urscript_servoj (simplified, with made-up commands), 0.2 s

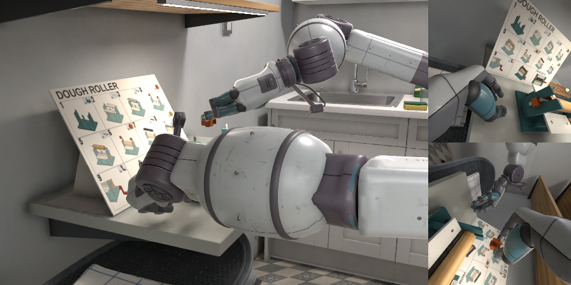R joints 145 4 -93 109 36 -68 17, 684 321 1076, 89 -9 -44, 10 99 0, 8, tips 21 38 152, 23 78 154, 9 56 78. L joints 112 88 -80 96 134 -49 24, 697 469 922, -6 -86 -51, -95 -10 28, 24, tips 22 -36 153, 30 -80 155, 6 -80 155. Torso joints 281. Base. Camera 235 1229 1249, 43 -87 -23, -90 -44 0
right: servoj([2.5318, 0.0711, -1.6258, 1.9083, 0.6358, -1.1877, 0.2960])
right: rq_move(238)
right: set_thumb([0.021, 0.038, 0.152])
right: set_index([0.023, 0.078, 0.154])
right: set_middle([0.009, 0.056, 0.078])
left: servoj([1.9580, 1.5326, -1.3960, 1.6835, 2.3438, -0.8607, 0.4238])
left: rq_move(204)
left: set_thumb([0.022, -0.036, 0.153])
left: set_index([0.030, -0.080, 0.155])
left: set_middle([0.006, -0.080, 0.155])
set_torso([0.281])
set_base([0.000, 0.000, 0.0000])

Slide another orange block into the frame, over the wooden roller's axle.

right: servoj([2.4904, 0.0608, -1.6630, 1.9127, 0.4992, -1.1290, 0.2965])
right: rq_move(255)
right: set_thumb([0.024, 0.060, 0.146])
right: set_index([0.027, 0.058, 0.147])
left: servoj([1.9585, 1.5333, -1.3956, 1.6856, 2.3426, -0.8598, 0.4257])
left: set_thumb([0.022, -0.036, 0.154])
left: set_middle([0.006, -0.080, 0.154])
set_base([0.000, 0.000, -0.0002])
